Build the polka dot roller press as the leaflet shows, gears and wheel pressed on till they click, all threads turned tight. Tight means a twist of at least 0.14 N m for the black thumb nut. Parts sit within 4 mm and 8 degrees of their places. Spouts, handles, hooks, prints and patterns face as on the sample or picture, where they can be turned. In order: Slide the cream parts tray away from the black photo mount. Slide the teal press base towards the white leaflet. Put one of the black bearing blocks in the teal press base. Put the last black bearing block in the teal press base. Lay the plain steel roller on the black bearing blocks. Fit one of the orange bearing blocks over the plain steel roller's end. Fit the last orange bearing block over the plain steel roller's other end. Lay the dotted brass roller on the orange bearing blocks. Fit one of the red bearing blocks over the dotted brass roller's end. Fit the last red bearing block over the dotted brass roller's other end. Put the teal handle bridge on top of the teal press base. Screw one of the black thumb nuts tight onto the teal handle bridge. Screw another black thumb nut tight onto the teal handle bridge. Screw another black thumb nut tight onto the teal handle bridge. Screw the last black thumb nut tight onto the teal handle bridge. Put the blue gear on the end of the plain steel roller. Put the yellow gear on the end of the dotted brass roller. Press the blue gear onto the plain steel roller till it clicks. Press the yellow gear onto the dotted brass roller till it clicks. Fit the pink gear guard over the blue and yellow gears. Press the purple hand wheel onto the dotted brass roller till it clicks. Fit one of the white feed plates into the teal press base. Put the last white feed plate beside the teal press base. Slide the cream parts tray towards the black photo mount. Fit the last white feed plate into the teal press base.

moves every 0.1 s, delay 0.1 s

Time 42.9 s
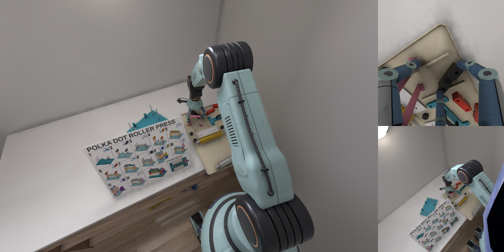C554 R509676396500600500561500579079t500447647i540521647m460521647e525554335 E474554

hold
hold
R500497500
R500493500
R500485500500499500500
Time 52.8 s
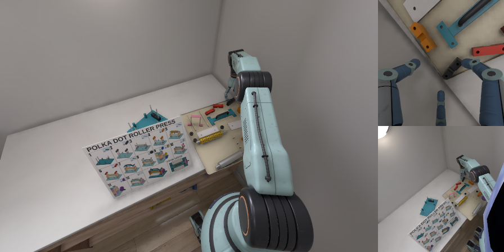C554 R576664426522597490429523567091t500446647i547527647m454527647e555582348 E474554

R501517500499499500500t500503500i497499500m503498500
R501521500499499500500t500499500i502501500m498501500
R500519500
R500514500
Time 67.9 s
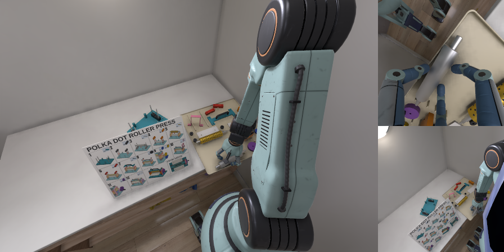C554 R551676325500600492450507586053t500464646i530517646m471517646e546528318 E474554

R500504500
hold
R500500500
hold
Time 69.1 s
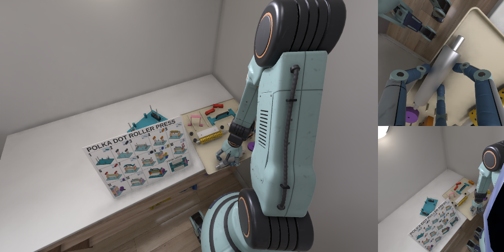C554 R551678325500600492450507586048t500469648i528517647m472516647e546529319 E474554

Rt500514497i492495499
Rt500515496m508495499
R500501502500500500500t500517495
Rt500519493m508493498
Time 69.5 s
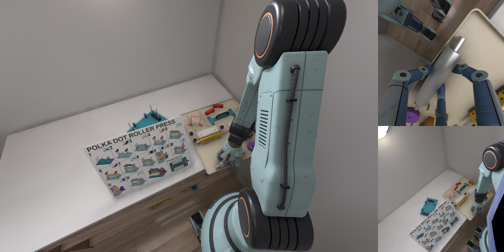C554 R551678325500600491450507586043t500472648i526517648m475516648e546529319 E474554

Rt500520492m509491497
R499500503m509489496
Rt500520492m508488496
hold
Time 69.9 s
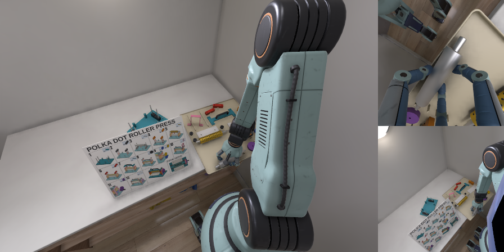C554 R551678325500600491450507586042t500473648i526517648m476516648e546529319 E474554

hold
hold
R500497504
R500494507
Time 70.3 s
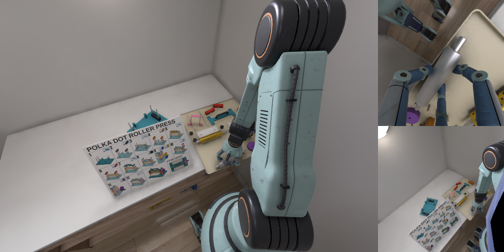C554 R551677325500600491450507586043t500472648i526517648m476516648e546529319 E474554

R503487517
R505481526500499500500
R505473539500498499500
R503469548500497499500
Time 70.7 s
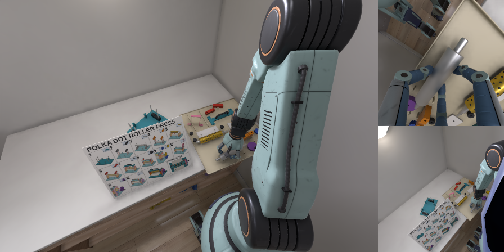C554 R552670336500600492449507586042t500474647i525519648m475517648e547525314 E474554

R497468553500496500500
R489468554501496500500t500519491
R481467552501496500500
R475466549500496500500
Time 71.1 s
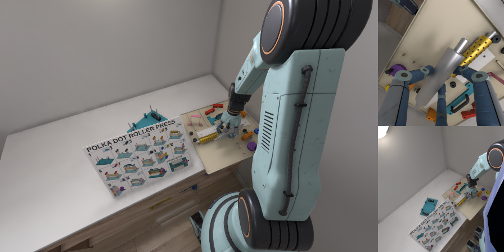C554 R548656360500600492444507582042t500475647i525520648m475517648e544524312 E474554

R469467546500496500500
R464468543501496500500
R459469540501495500500
R455470537501495500500
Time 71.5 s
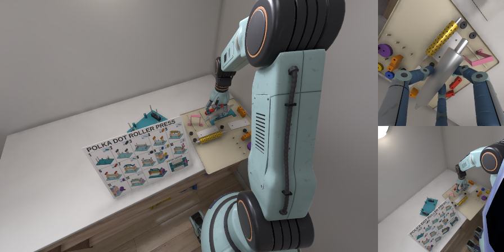C554 R533642379501600491438507578042t500475647i525520648m475518648e538527315 E474554

R452472534501495501500
R450474531501495501500
R446476528500495500500
R443478524500495500500
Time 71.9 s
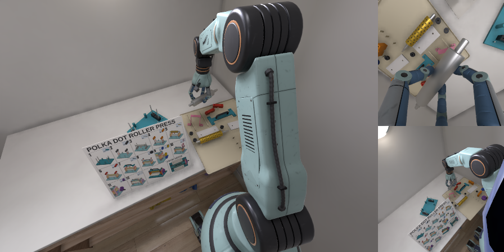C554 R510631393502600491433507574042t500475647i525520648m475518648e529534321 E474554

R440482520501495501500
R438485516501495501500
R437491510501495501500
R437496505501495501500
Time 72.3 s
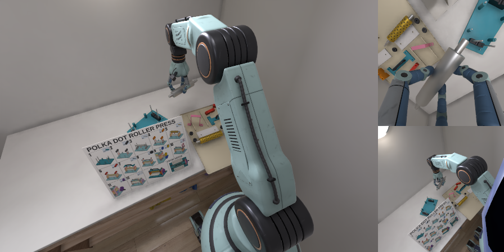C554 R480625399502600492426507567042t500475646i525521648m475518648e517545326 E474554

R437502498501495500500
R438508492500496500500
R442516485500496501500
R448523479501496501500
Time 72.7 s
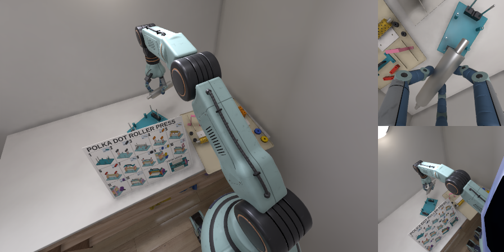C554 R456629396502600491423507563042t500476646i525521648m475518648e503560328 E474554

R454530473501496501500
R461535468500497501500
R469538468500498500500
R477539472501498500500
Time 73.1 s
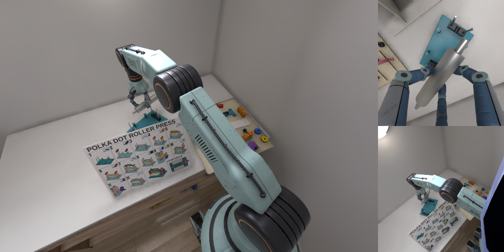C554 R438645383502600492420507559042t500476646i525521648m475518648e493564324 E474554

R485539478
R491537486
R496532493
R499526498
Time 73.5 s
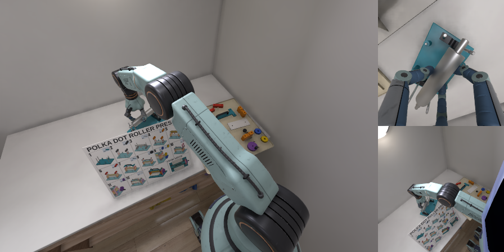C554 R434662376502600493419506558042t500476646i525521648m475518648e489568322 E474554

R501517500
R501510501
hold
R500500500
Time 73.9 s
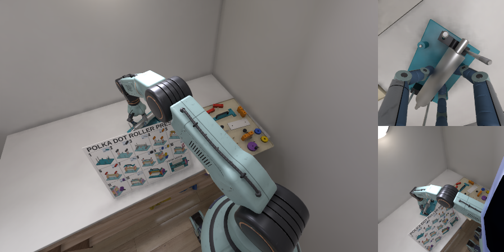C554 R434668376502600492419506558042t500476646i525521648m475518648e488572323 E474554

hold
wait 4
R501499499500499500500
R502501499
R503502499501498499500
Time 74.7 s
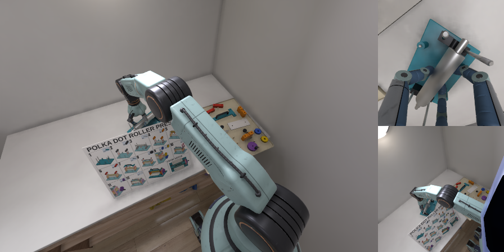C554 R434668376502600493419506558042t500476646i525521648m475518648e488571323 E474554

R503504499501497499500
R502504499
R502503499501499500500
R501502500
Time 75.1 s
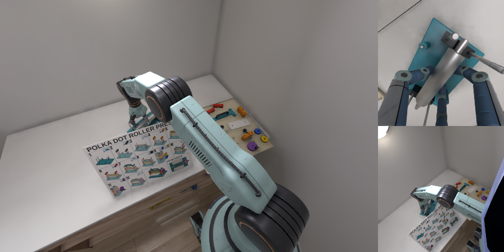C554 R435670376503600493417506555042t500476646i525521648m475518648e488571323 E474554

R501502499
R500503500
R500502500
R500502500
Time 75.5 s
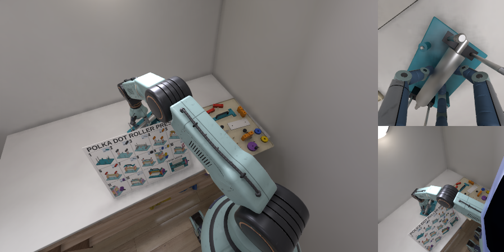C554 R435673375503600494417506555042t500476646i525521648m475518648e488572323 E474554

R500501500
hold
hold
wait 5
R499500501t500509496i498495499m505493498
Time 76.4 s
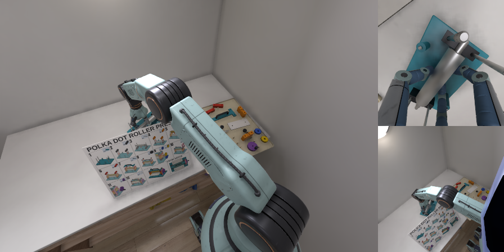C554 R435673375503600494417506555042t500476646i525521648m475518648e488573323 E474554

R498500501t500499500i499500500m501500500
R498500501t500498500i502501500m498501500
R498500501t500497500i504502500m496502500
R499497501t500490499i509503499m491504499
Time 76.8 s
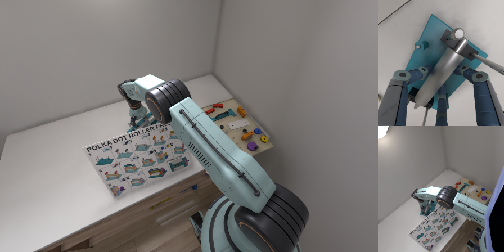C554 R434673376503600494417506555050t500470647i527522648m472519648e487574323 E474554

R500493501t500477499i518506499m483508499
R501485503t500475499i517506499m483508499
R503475506t500485500i512503499m488505499
R506463511499501500500t500496500
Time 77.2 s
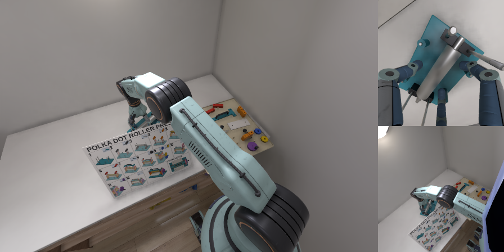C554 R435666378503600494417505555088t500446646i544527647m456527647e489571323 E474554

R510455515499502499500m498500499
R516450518499502499500
R522450519499502499500
R529452519499503499500
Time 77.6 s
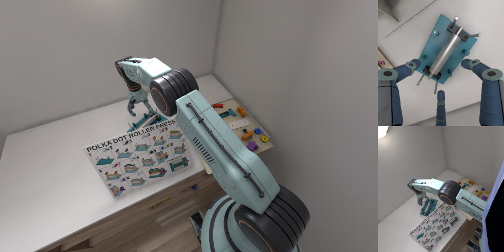C554 R443643386504600493419507558090t500447646i546527647m454527646e494564325 E474554

R537456518498504498500
R544462515498504498500
R549468512498504498500
R554475509498504498500
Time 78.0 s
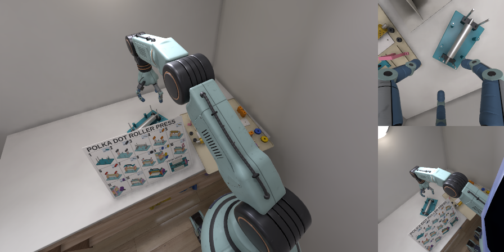C554 R460628392505599490422510562090t500447646i546527647m454527646e504554326 E474554

R557481506498504498500
R559486504498504498500
R560491501498505498500
R561497499498505498500
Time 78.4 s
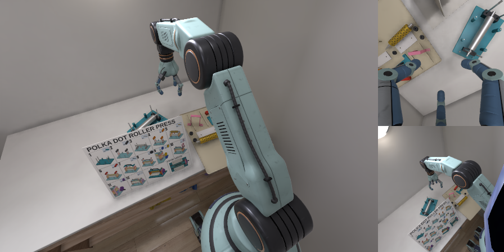C554 R486622394506599487427514567090t500447646i546527647m454527646e517542324 E474554

R561500497498504498500
R562504495498504497500
R561507494499504497500
R560509492499504498500
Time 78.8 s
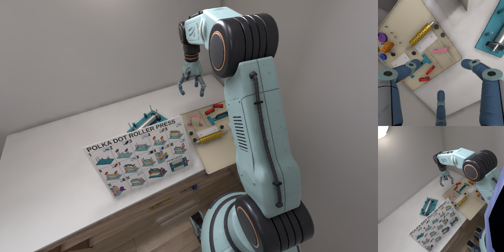C554 R513623392508598484432517571090t500447646i546527647m454527646e529535322 E474554

R560511490498505498500
R559514489498505497500
R558516488498504497500
R556518485499504497500
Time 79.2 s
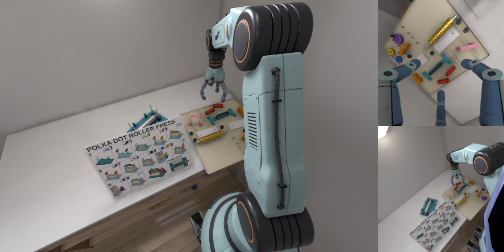C554 R543630386510598481438521576090t500447646i546527647m454527646e540531320 E474554

R556521483499504497500
R555523481498504498500
R552524480498504498500
R549526477499504497500
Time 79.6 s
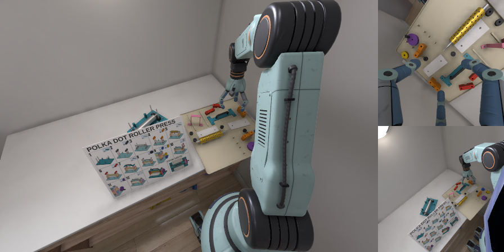C554 R564639379511597478443524579090t500447646i546527647m454527646e549531320 E474554

R546528473499504497500
R540531468499504497500
R534532466499504497500
R524529468499504498500
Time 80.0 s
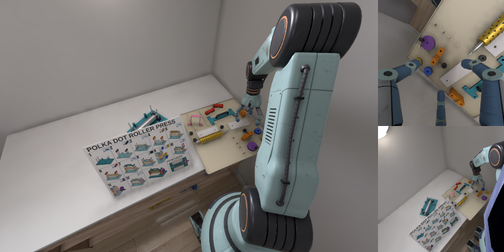C554 R584654364513596476450528582090t500447646i546527647m454527646e557532321 E474554

R515524473499503498500
R509518480
R503511489
R501505495
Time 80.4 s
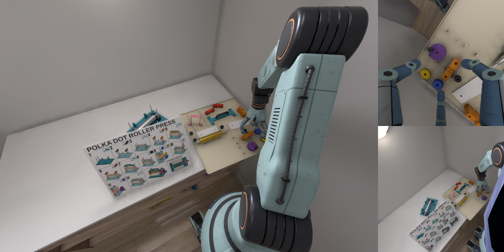C554 R587661356514596475452529583090t500447646i546527647m454527646e560533322 E474554

hold
hold
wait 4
R500504500499501500500
R500510499
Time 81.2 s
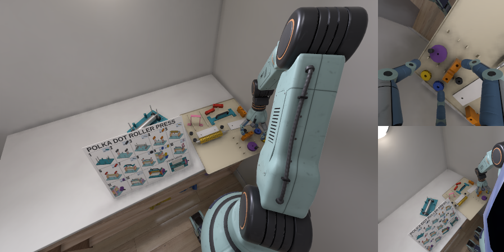C554 R587662356514596475452529583090t500447646i546527647m454527646e560534322 E474554

R500517499500501500500
R500521499
R500519500
R500514500
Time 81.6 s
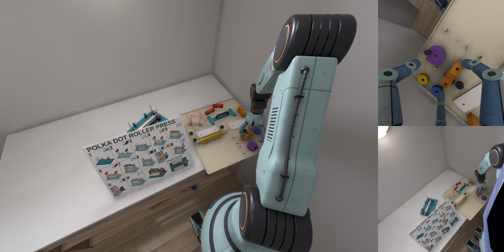C554 R587669356514595474453530583090t500447646i546527647m454527646e561538326 E474554

R500508500
R500505500
hold
hold
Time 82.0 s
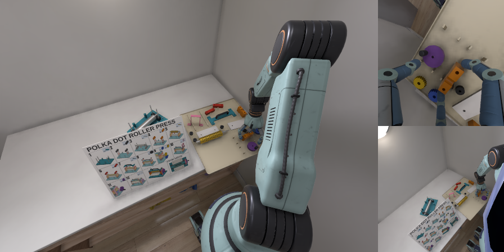C554 R587673356514596474453530583090t500447646i546527647m454527646e562540328 E474554

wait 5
Ri493496500m507496500
hold
Ri493496500m506496500
Ri494496500m506497500
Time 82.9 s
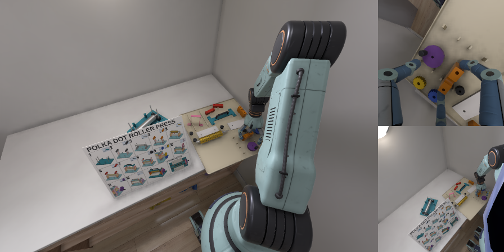C554 R587673356514596474453530583083t500447646i541524647m459524646e562540328 E474554

Ri493496499m506497500
hold
hold
Ri494499499
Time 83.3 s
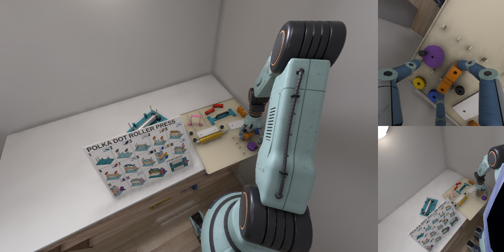C554 R587673356514596474453530583080t500447646i540521646m459522647e562540328 E474554

hold
hold
R500497500
R499493500
R495485501500496500500
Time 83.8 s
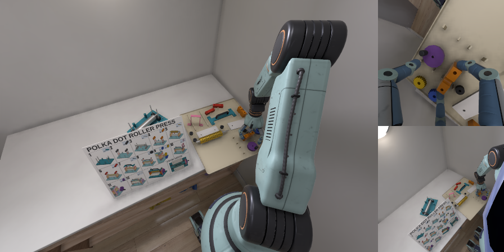C554 R587671356514596474453529583080t500447646i539521646m459521647e561539327 E474554

R489478503501492501500
R478472507502486503500
R467469510502481504500
R456471513502478504500
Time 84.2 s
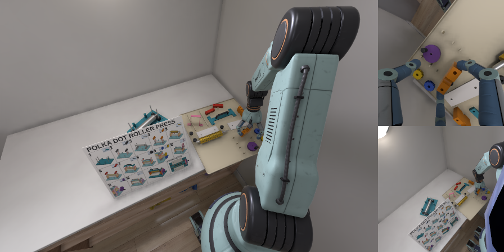C554 R578660359515597479436526573080t500447646i539521646m459521647e554530320 E474554

R448475515502477504500
R445479516502477504500
R444481517502478504500
R443483518502478503500
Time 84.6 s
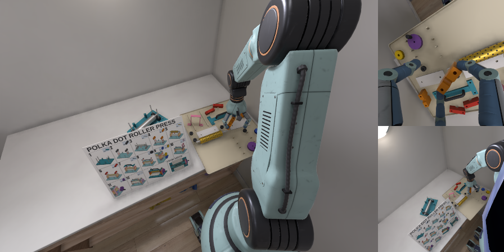C554 R554650366516598488414520547080t500447646i539521646m459521647e543525313 E474554

R443485517502479502500
R442486517502480502500
R442486518502479502500
R442488518502479501500
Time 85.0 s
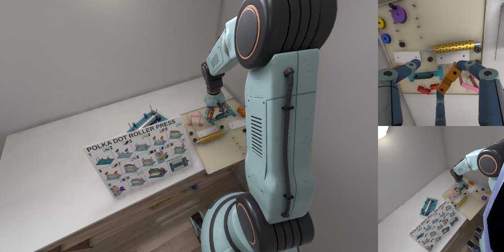C554 R525642375517599498402517513080t500447646i539521646m459521647e533525311 E474554

R442490518502480500500
R441491518502479500500
R441491518502479500500
R441492518502479500500
